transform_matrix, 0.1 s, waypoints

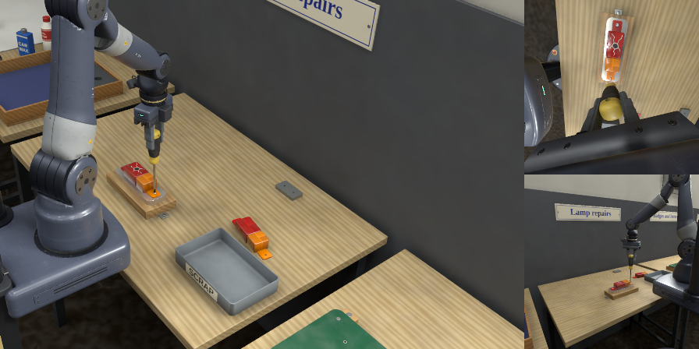R 370 136 224, 1 0 -100, 91 41 1, 31. Base. Camera -383 -1091 1136, 56 60 -57, 76 -64 8
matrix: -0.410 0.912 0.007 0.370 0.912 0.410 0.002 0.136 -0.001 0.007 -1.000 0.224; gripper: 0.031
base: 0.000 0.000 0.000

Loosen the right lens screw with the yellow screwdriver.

matrix: -0.905 0.425 0.006 0.369 0.425 0.905 0.004 0.139 -0.004 0.006 -1.000 0.222; gripper: 0.022
